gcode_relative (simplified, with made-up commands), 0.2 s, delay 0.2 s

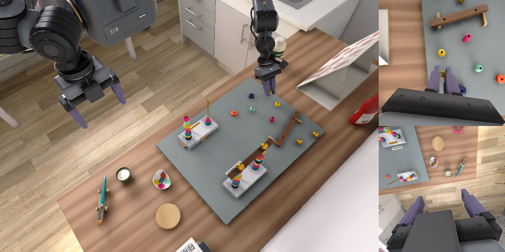R 530 -313 432, 0 0 -100, 0 -100 0, 94. L 602 319 54, 48 -13 -87, -27 -96 0, 15. Base. Camera 949 -357 894, -44 31 -84, 64 77 -6

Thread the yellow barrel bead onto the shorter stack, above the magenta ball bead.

T2 G91 G1 X-9.0 Y-34.7 Z27.7 A0.3 B-0.2 C-2.1 S13.1
